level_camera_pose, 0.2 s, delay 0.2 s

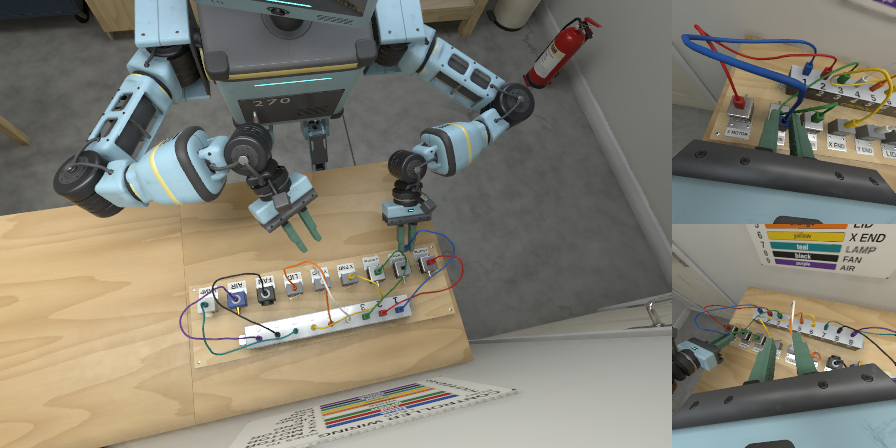R 4 673 203, 49 69 -53, -75 2 -66, 24. L 254 868 251, 12 65 -75, -98 -2 -17, 15. Base. Camera 1847, 8 94 33, 100 -9 0
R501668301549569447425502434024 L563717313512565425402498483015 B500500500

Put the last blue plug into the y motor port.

R478676297539578451421502439024 L565723306514563424402498480000
